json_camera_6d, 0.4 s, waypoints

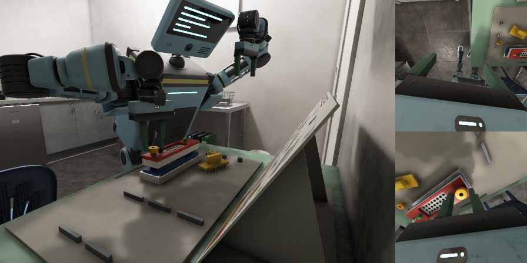R -122 37 581, -1 97 22, -78 13 -61, 36. L 204 -250 906, -2 97 23, -71 15 -69, 110. Base. Camera 282, 2 -97 -23
{"right": {"position": [-0.122, 0.037, 0.581], "rotation": [0.623, 0.182, -0.761, -0.782, 0.130, -0.609], "gripper": 0.036}, "left": {"position": [0.204, -0.250, 0.906], "rotation": [0.701, 0.172, -0.692, -0.713, 0.148, -0.686], "gripper": 0.110}, "base": [0.000, 0.000, 0.000]}

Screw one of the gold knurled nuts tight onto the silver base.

{"right": {"position": [-0.123, 0.037, 0.581], "rotation": [0.926, 0.100, -0.363, -0.376, 0.199, -0.905], "gripper": 0.036}, "left": {"position": [0.204, -0.250, 0.906], "rotation": [0.701, 0.172, -0.692, -0.713, 0.148, -0.686], "gripper": 0.110}, "base": [0.000, 0.000, 0.000]}
